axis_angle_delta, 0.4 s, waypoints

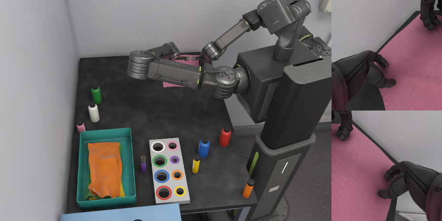R 467 81 13, 1 0 -100, 96 -29 1, 37, tips 12 13 105, 18 64 105, 3 62 106, -10 45 102, -23 48 92. L 511 233 13, 0 0 -100, -96 29 1, 44, tips 13 -14 105, 18 -68 105, 4 -72 105, -11 -44 102, -24 -49 92. Base. Camera -698 746 1107, 63 -26 -73, -35 -94 3

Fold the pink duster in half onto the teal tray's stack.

right position: 0.1 0.0 -0.4; rotation: 0.01 1.00 -0.05 0.3; gripper: 2.6; thumb: 0.0 1.2 -0.3; index: 0.0 -0.3 -0.1; middle: 0.1 -0.4 -0.1; ring: -0.1 0.5 0.0; little: 0.0 0.1 0.0
left position: 0.1 0.0 -0.3; gripper: 0.0; thumb: 0.4 -4.1 -1.6; index: -0.1 2.4 -0.5; middle: 0.0 1.5 -0.3; ring: 0.0 -1.6 0.0; little: 0.1 -1.4 0.0
base: 0.0 0.0 0.0
